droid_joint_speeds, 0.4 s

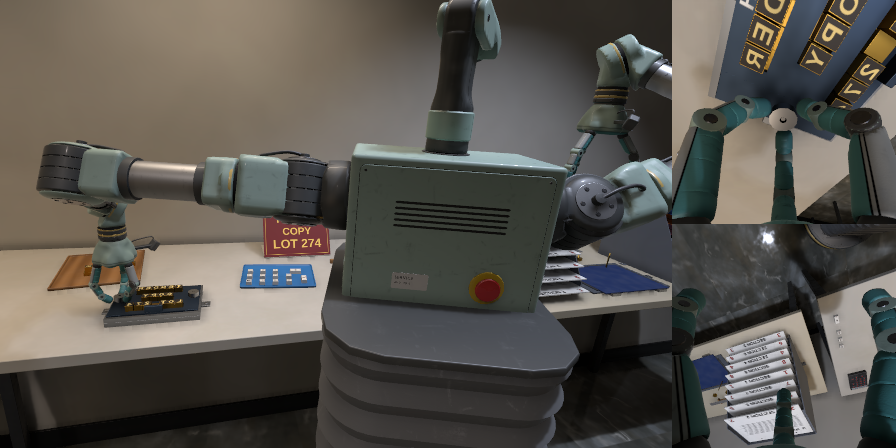R joints 145 68 -106 111 -124 155 101, 326 -383 412, 0 0 -100, 51 86 0, 142, tips 0 -82 147, 71 41 147, -71 41 147. L joints 70 99 -95 81 -105 78 -146, 249 696 46, 0 0 -100, -25 -97 0, 29, tips 0 22 146, 20 -11 147, -20 -11 147. Torso joints 411. Base. Camera -565 120 519, 96 6 -29, 8 -99 6

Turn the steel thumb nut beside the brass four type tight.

[0.00, 0.00, 0.00, 0.00, 0.00, 0.00, 0.00, 0.00, 0.000, 0.000, 0.000, 0.000, 0.000, 0.000, 0.000, 0.000, 0.000, 0.08, 0.00, -0.06, 0.01, -0.04, 0.02, 2.26, 0.79, 0.000, 0.000, 0.000, 0.000, 0.000, 0.000, 0.000, 0.000, 0.000, 0.001, 0.000, 0.000, 0.000]
